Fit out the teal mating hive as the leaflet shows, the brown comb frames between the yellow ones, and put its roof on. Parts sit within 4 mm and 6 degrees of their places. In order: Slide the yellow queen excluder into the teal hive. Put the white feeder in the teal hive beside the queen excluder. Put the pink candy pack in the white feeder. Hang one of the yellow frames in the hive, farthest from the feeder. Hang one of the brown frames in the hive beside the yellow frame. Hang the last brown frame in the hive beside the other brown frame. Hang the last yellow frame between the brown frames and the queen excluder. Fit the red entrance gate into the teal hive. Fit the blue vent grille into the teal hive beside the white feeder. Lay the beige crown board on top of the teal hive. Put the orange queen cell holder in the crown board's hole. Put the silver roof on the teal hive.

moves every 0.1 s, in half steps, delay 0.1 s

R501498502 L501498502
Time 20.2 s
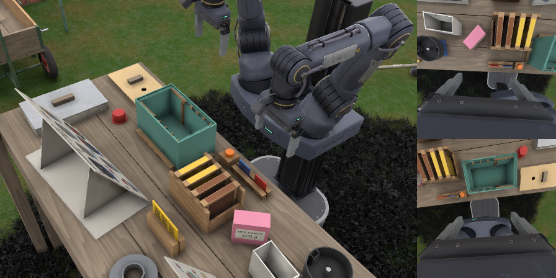C545 R508672526500600500442500582110e532627599 L550691446500600500442500582110e616630488

B504496498
B513487492
B524476486
R491502506 B531469482
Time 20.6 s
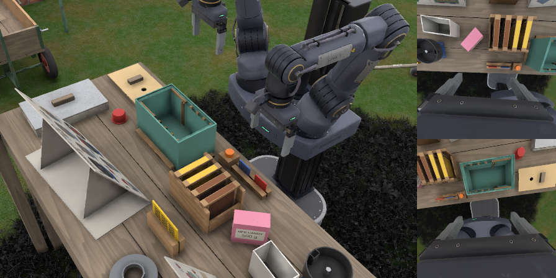C545 R504671527500600500443499582110e529627600 L544690447500600500443500582110e612630488

B533468481
B527473484
B517483490
hold
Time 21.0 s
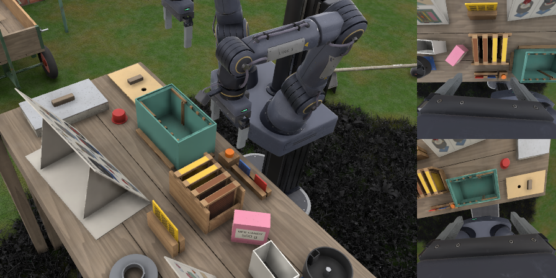C545 R482672536501600500448500585110e513627607 L518691453501600500448500585110e590630490

hold
hold
hold
hold
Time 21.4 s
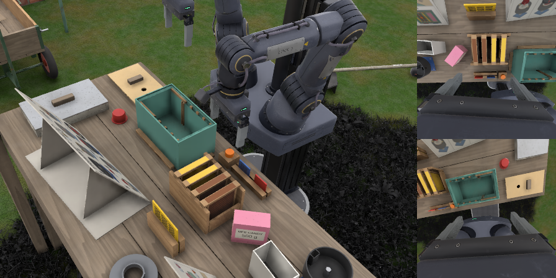C545 R484671536500600500448500585110e512627608 L519690453500600500448500585110e588630491

hold
hold
hold
hold
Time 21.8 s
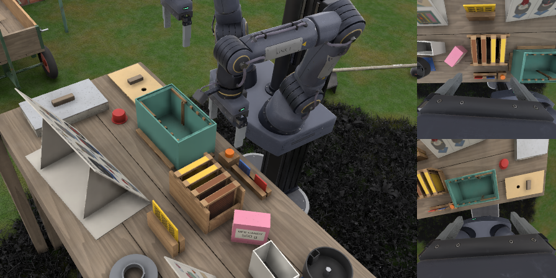C545 R483672536500600500448500585110e512627607 L519690453500600500448500585110e588630491

R493506512500500500460 L495502497500506500460
R482516526500498500460 L490506492500512500460
R463528547500498500460 L481512484500522500460
R451538565500496500500 L473514476500530500500
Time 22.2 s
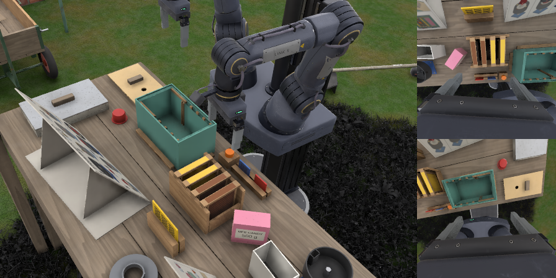C545 R480674539500600500447500585110e511627609 L517692452500600500453500588110e586631490

R443548578 L467518470500536500500
R441550578500496500460 L467520470498538501460
R441550580500496500460 L469520469498538501460
R441548580501496502500 L469520469500538500469
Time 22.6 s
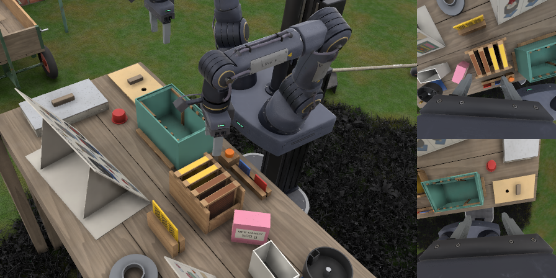C545 R467685555501600500445500583063e511628619 L510696445501600500479500598059e578633485

R439550581501496502500 L464520468501540502500
R441550578500496500500 L465520470499538502500
R441550578500496500500 L467520470498538501500
R441550578501496502500 L467520470500538500500
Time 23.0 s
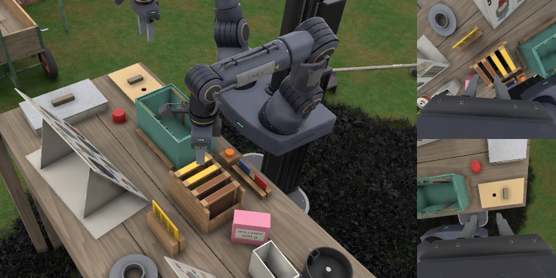C545 R454696572501600500442500582044e512628624 L502701438500600500507500600035e570637479

R441554578501496502500 L466522468500538500500
R443558574500496500500 L466522468498538501500
R459564555500496500500 L467520470498538501500
R475568536 L469520469501538502500
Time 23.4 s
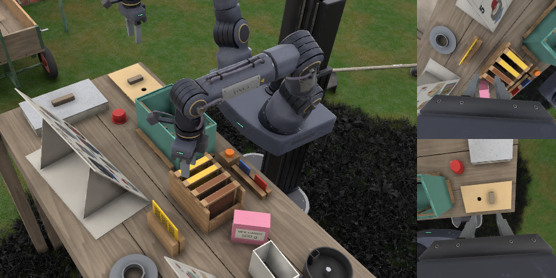C545 R441708588501600500440501580044e509629623 L495705431500600500535500594035e562643474

R487558520 L468522467501540502500
R496538507 L466524468500538500500
R501520502 L466536468500540500500
L469548469498538501500
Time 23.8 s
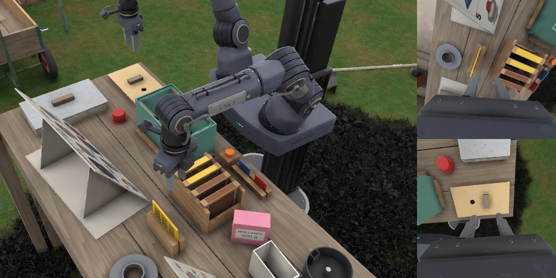C545 R439719591501600500439500579044e505630620 L487711424500600501561499579035e553651468

L471558471498534501500
L475560476500530500500
L484552486501518502500
L494540493499508502500
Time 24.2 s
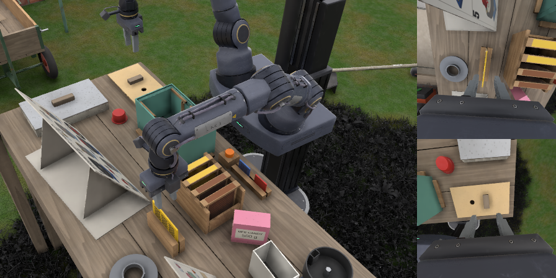C545 R439719591500600500439500579044e505630620 L481723418501600501578499562035e546660463

L500520500
hold
R502500501 L501498502500500500500
hold
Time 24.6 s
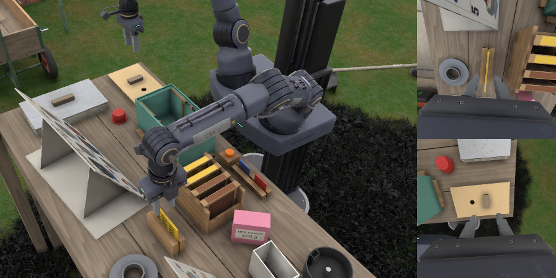C545 R439719591500600500439500579044e505630620 L480727417500600500579500561035e545662462

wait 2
L502498501
R502498501 L505498503
L505496503
hold
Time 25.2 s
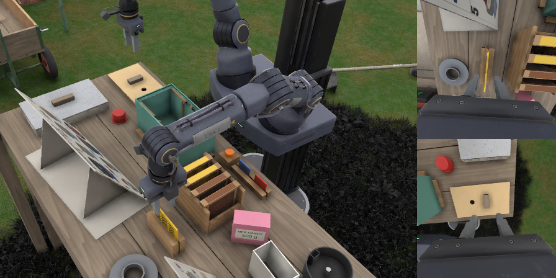C545 R439719591500600500439500579044e505630620 L481727418500600500579500561035e545662462

R502498501
hold
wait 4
L502508501
L502518499
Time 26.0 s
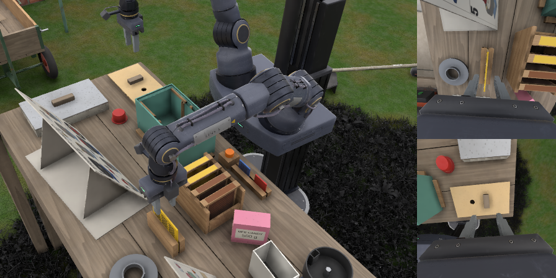C545 R439719591500600500439500579044e505630620 L481727418500600500579500561035e545662462

L502528499
L502534499
L502532499
L502528501
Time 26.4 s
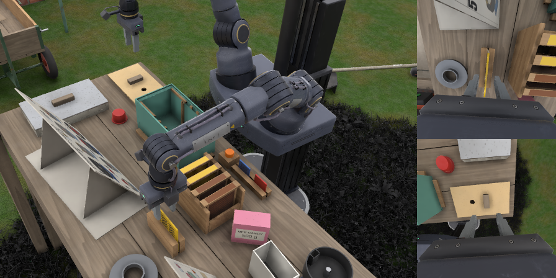C545 R439719591500600500439500579044e505630620 L481734417500600500579500561035e545663461

L502522501
L502518501
L502510501
hold
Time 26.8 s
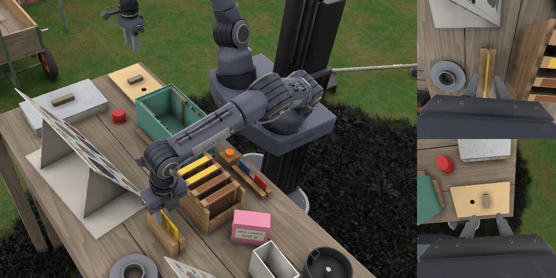C545 R439719591500600500439500579044e505630620 L481739417500600500579500561035e545665460

hold
L501498502500500500465
hold
hold
hold
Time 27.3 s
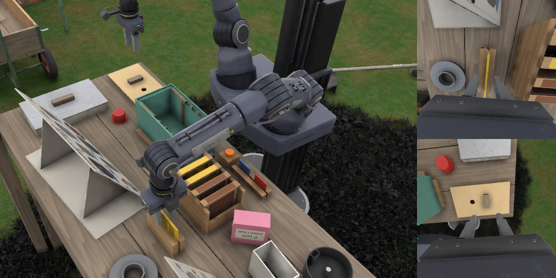C545 R439719591500600500439500579044e505630620 L481739417500600500579500561027e545665460

hold
hold
L502496501
L502482501
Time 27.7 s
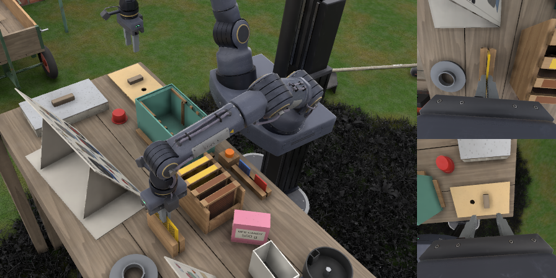C545 R439719591500600500439500579044e505630620 L481739417500600500579500561003e545665460

L502464501
L502434501
L501408504
L501400512500496500500
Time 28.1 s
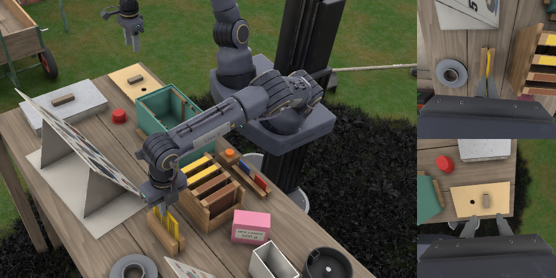C545 R439719591500600500439500579044e505630620 L481729417500600500579500561003e545663461

L501412527500490500500
L501438549500480500500
L499458571500470500500
L498468585500464500500
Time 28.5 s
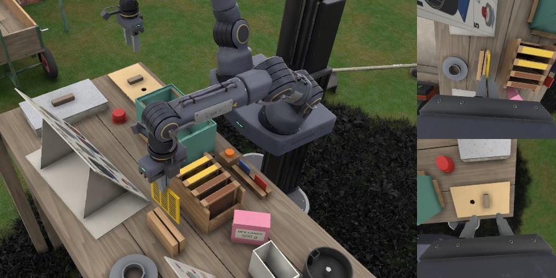C545 R439719591500600500439500579044e505630620 L481713425500600500572500569003e546657466

L500472589500462500500
L500474591500462500500
L498474592500460500500
L499472594502460499500
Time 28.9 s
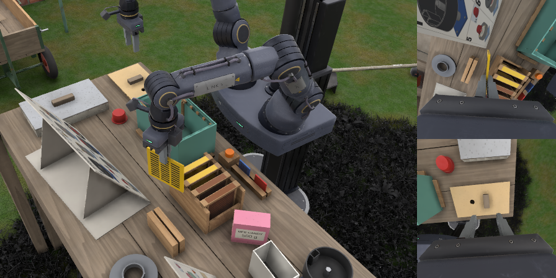C545 R439719591500600500439500579044e505630620 L480707444500600499550501587003e551646475

L498472592502462499500
L500472589500462500500
L499472594500460500500
L500472591500460500500
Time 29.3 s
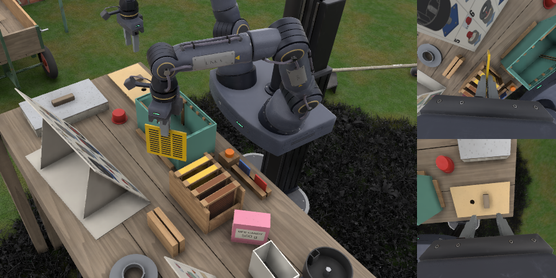C545 R439719591500600500439500579044e505630620 L479701464500600499523501597003e555639483

L498472592502462499500
L498472590502462499500
L500474589500462500500
L500472591500460500500
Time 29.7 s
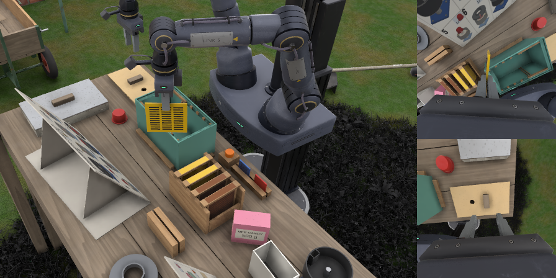C545 R439719591500600500439500579044e505630620 L478696483500600500494500600003e556635490

R502498501 L501472593500460500500
L498478592500460500500
L500490589500462500500
L500508589502462501500
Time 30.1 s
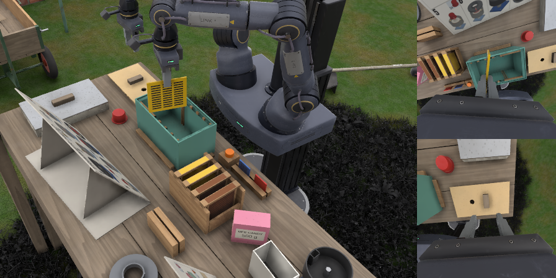C545 R439719591500600500439500579044e505630620 L477691503500600499466501594003e556633497

L499530587502462501500
L499552579500466500500
L500562560500474500500
L501556535500484500500
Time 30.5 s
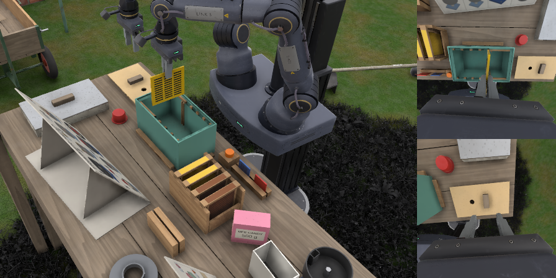C545 R439719591500600500439500579044e505630620 L476699521500600499443501582003e553632504

L503540512
L504520501
hold
hold
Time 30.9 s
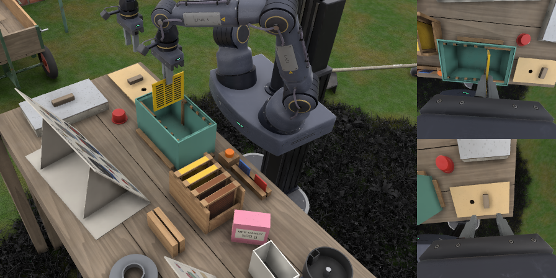C545 R439719591500600500439500579044e505630620 L476706524500600500439501579003e551632506

L502498499
hold
hold
hold
L503500497
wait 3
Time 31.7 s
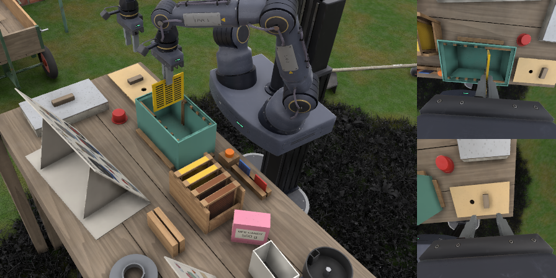C545 R439719591500600500439500579044e505630620 L476706523500600500439501579003e551632505

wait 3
L502500499
L502504499
L502508499
L502510501
L502510501
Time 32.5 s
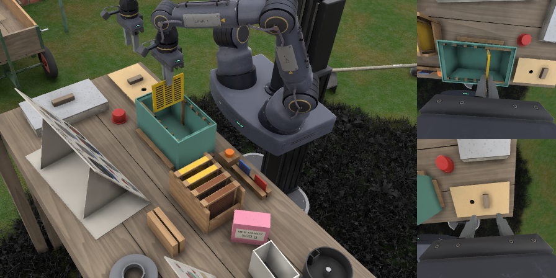C545 R439719591500600500439500579044e505630620 L476707523500600500439501579003e551633505

L502508499
L502508499
L502510499
L504510499
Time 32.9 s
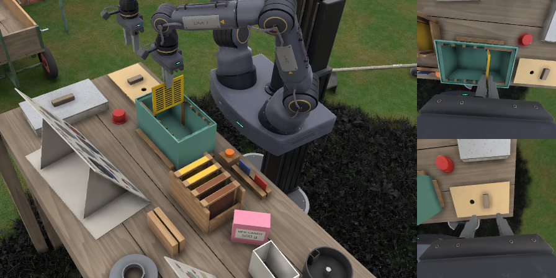C545 R439719591500600500439500579044e505630620 L476710523500600500439501579003e550633505

L504508499
L502504499
hold
hold
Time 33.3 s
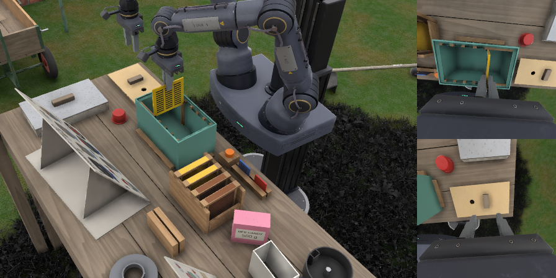C545 R439719591500600500439500579044e505630620 L476712523500600500439501579003e550633505

hold
L504510499
L504524499
L502544499e487508491
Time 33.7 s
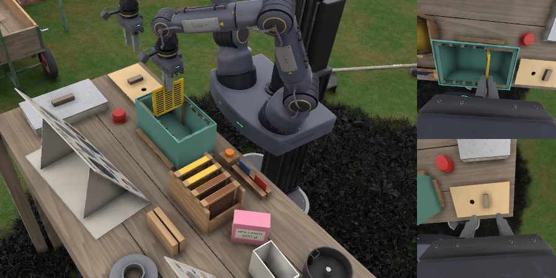C545 R439719591500600500439500579044e505630620 L476714523500600500439501579003e549633505

L502562499
L502572499
L502570501501500502500
L502556499
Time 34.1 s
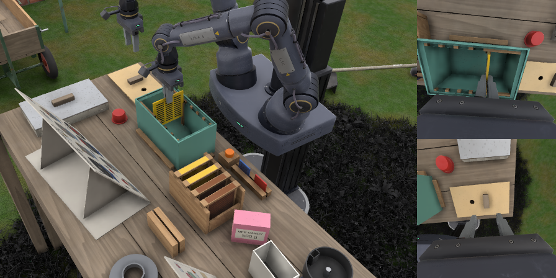C545 R439719591500600500439500579044e505630620 L476727523500600500439501579003e545635504

L504540499
L504524501
L502514501500500500517
L502506499
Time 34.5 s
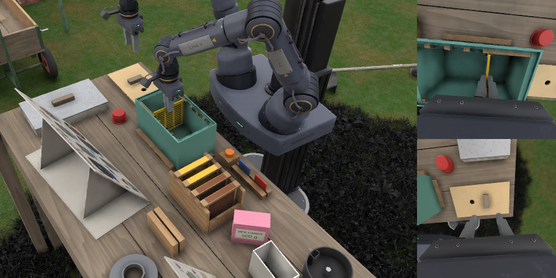C545 R439719591500600500439500579044e505630620 L476735523500600500439500579003e542637504

hold
hold
hold
hold
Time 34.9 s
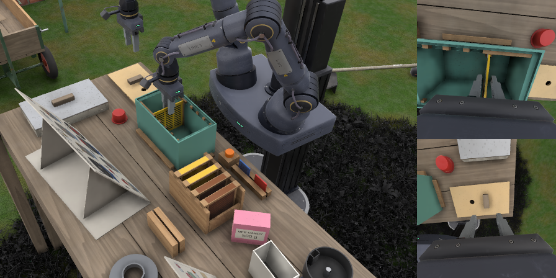C545 R439719591500600500439500579044e505630620 L476736523500600500439500579020e542637504

hold
hold
L502484499
L502464499
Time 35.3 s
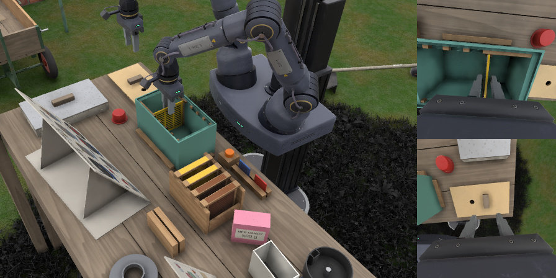C545 R439719591500600500439500579044e505630620 L476735523500600500439500579020e542637504

L504436499
L507416494500498500496
L516422475500492500500
L527442453500486500500
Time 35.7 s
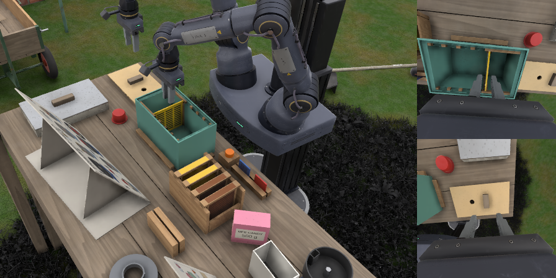C545 R439719591500600500439500579044e505630620 L477721522500600500438500579020e547635504

L540468427500478500500
L550488410500472500500
L554500402500470500500
L554502402500470500500
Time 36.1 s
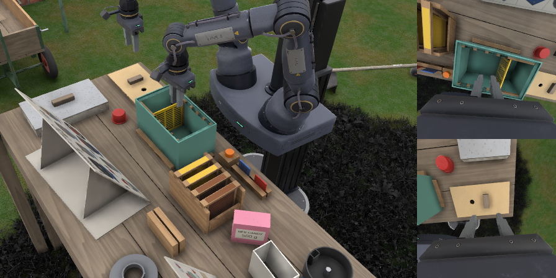C545 R439719591500600500439500579044e505630620 L485716506499600500426500567016e558631499

L557504404499470498500
L556504402499470498500
L553504405500472500500
L554504402500470500500
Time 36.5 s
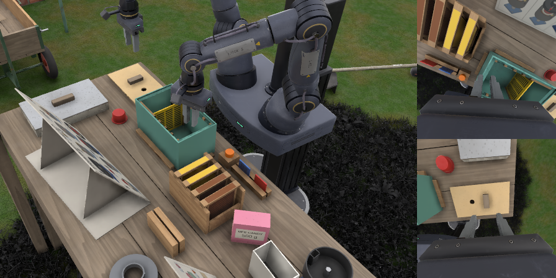C545 R439719591500600500439500579044e505630620 L497716485500600500413500549016e569630495

L554504402500470500500
L553504405500470500500
L554502402498470501500
L554502402498470501500
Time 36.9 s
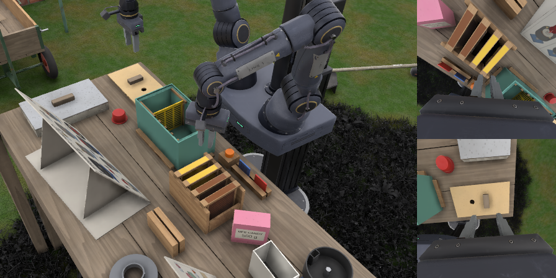C545 R439719591500600500439500579044e505630620 L508718464500600501404499528016e576630492

L553504405499472498500
L553504405499472498500
L555504404500470500500
L554504402498470501500
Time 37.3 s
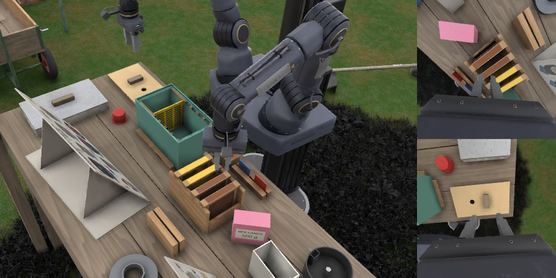C545 R439719591500600500439500579044e505630620 L520718443500600501400500506016e577631489

L555504404498470501500
L555504404500470500500
L553504405500470500500
L553502405498470501500
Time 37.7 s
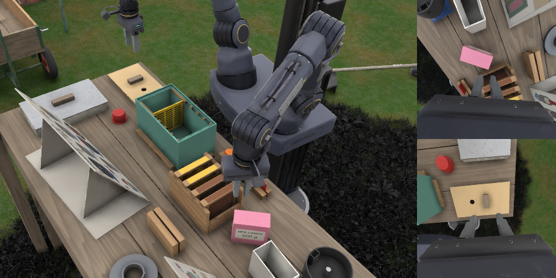C545 R439719591500600500439500579044e505630620 L531720422500600501401500484016e575634483

L554502402498470501500
L554504402500470500500
L554504402500470500500
L553506405498472499500
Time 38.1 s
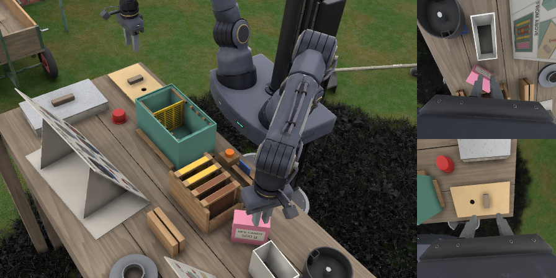C545 R439719591500600500439500579044e505630620 L542721401500600501407500462016e570641473

L543516422498476499500
L534526441500482500500
L520530468500488500500
L509530487
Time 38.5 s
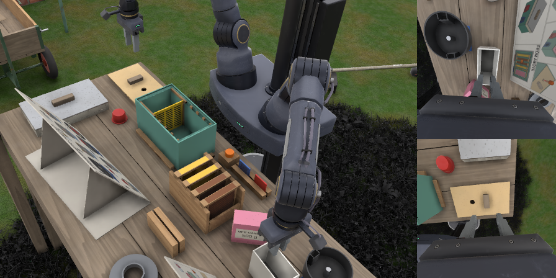C545 R439719591500600500439500579044e505630620 L551726385500600501415501447016e567653460

L501518498
hold
hold
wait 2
L501498504
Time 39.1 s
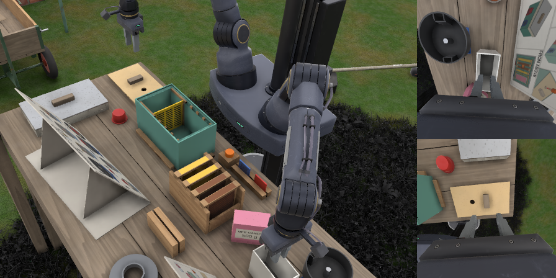C545 R439719591500600500439500579044e505630620 L551728385500600501415500447016e567654460

L500498506
hold
hold
hold
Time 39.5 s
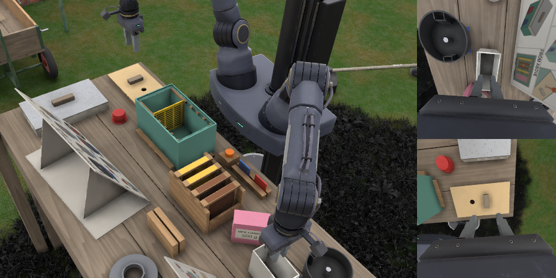C545 R439719591500600500439500579044e505630620 L551728385500600501415500447016e567653460

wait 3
L501506502
L500518500
L500528500498500501500
L502530499
L502530501
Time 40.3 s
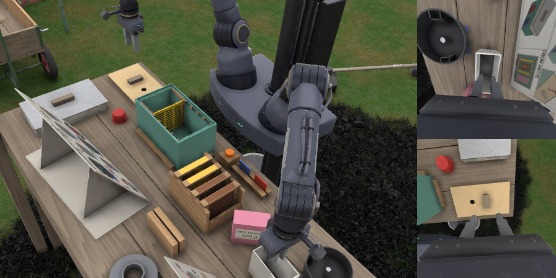C545 R439719591500600500439500579044e505630620 L551732385500600500415500447016e566654459

L501528502
L501524502
L501518502500500500520
L501510502
